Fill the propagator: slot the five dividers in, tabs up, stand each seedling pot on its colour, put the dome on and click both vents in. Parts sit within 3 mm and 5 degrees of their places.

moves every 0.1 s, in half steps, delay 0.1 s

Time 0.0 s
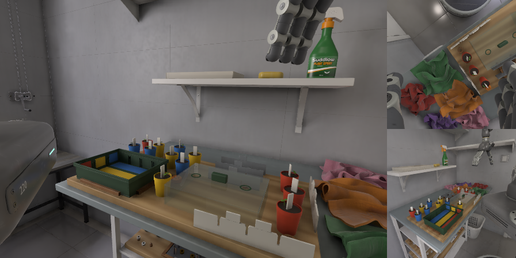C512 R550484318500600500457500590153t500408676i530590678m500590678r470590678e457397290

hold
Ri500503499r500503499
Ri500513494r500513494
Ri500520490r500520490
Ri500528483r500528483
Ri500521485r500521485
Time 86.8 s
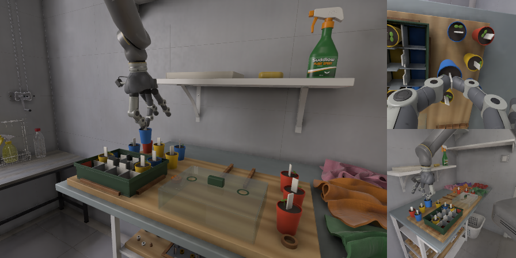C512 R454529420506599514542485589000t500488675i530609669m500508677r470611668e439408325

R464524437i500492505r500497502
R481532467496502502500i500492504r500497502
R494524487i500495502r500498501
Ri500497501r500499500
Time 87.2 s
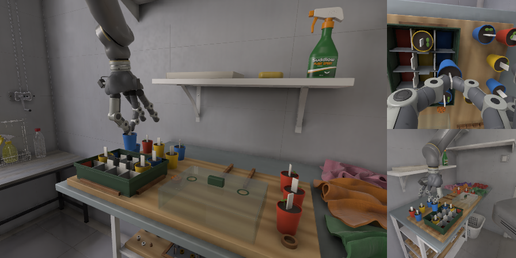C512 R447534408506599511545488588000t500488675i530599675m500508677r470605672e436405322

Ri500496501
Rr500498501
R499502502i500498501r500496502
R499516502500502500500
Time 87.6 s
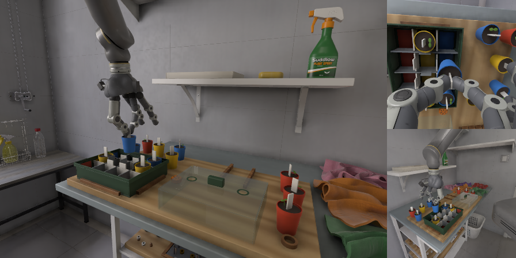C512 R447534408506599511545488588000t500488675i530594676m500508677r470603673e436406322

R500530500
R500538500500502500500r500497501
R498540499
R498540499r500496501
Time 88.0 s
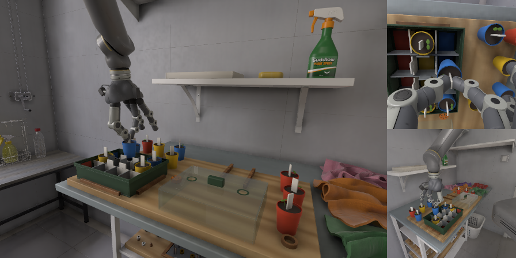C512 R447541408506599510546488588000t500488675i530595676m500508677r470599675e438408327

R500536500r500496502
R500528500
R498518499
R501508498
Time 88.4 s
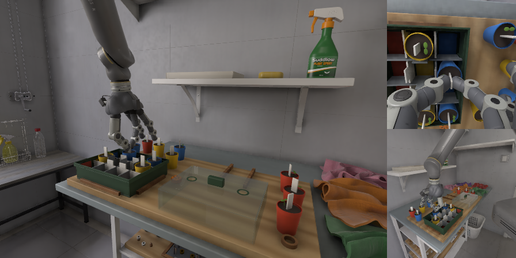C512 R447549408506599510546488588000t500488675i530595676m500508677r470595676e439411331

R501502498
hold
hold
Rt500508497m500488495
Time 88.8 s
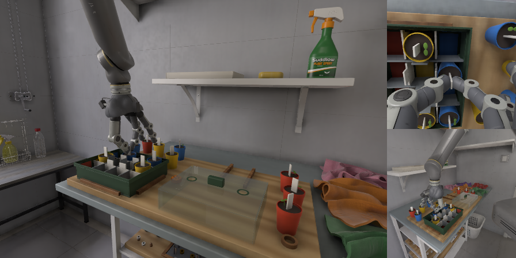C512 R447549408506599511546488588000t500488675i530595676m500508677r470594677e439411331

Rt500503499m500496498
Rt500499500m500501500
Rt500498500m500502500
Rt500496500m500503500
Rt500496500m500504500
Rt500495500i500514492m500506500r500515492
Ri500517491r500522487
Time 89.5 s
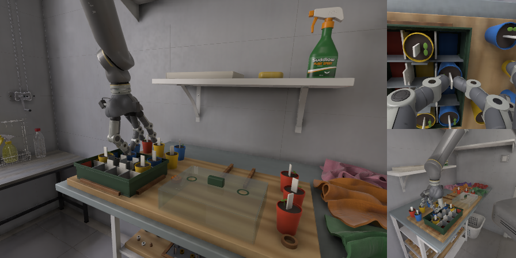C512 R447549408506599511546488588007t500483676i530595676m500513678r470595677e439411331

Ri500517490r500522486
Ri500515490r500515489
R500496500i500513490r500510492
R502476501i500510492r500506495
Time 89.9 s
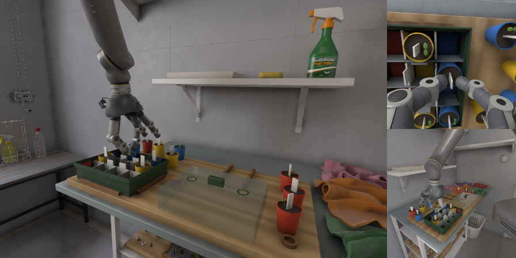C512 R447549408506599511546488588013t500481676i530617664m500517678r470619662e439411331

R505456508r500504497
R518452532501496498500r500502498
R535458565501492498500
R550476590500490500500i500501499
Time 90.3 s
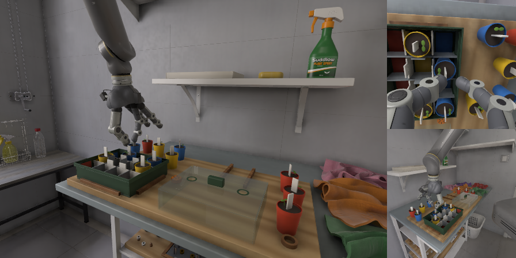C512 R450540413507599512544487589014t500481676i530624658m500517678r470624658e440410330

R558494600503490499500
R559502601503490499500r500503497
R554504595504490498500r500503497
R537516568506492499500r500503497
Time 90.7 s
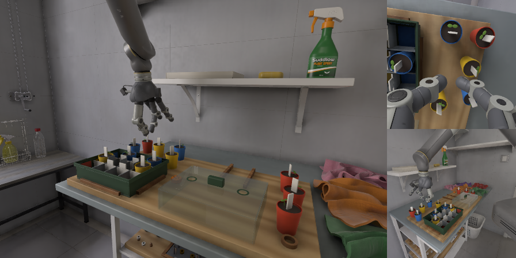C512 R462539435505599512537486592014t500481676i530624657m500517678r470619662e448423343

R520524536r500503497
R508516514503498499500r500506494
hold
Rr500507494
